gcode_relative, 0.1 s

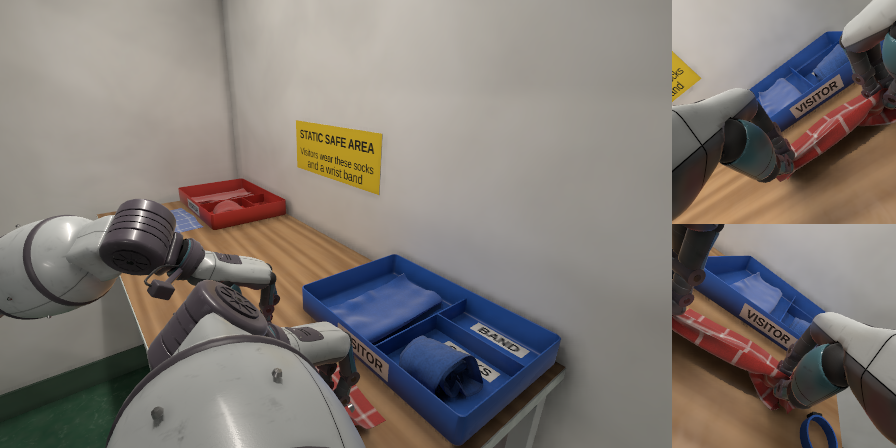R 502 -76 53, 18 2 -98, 98 8 18, 0, tips 22 48 153, 31 64 155, 5 58 153. L 485 102 76, 18 -1 -98, -98 6 -18, 0, tips 21 -49 154, 29 -62 155, 6 -59 154. Base. Camera 283 -411 477, 54 76 -36, 82 -58 1

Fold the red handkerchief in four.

T1 G91 G1 X-5.1 Y-0.1 Z-2.7 A-0.1 B-0.6 C0.0 S0.0
T2 G91 G1 X-6.7 Y0.0 Z-4.6 A0.0 B-0.7 C0.0 S0.0
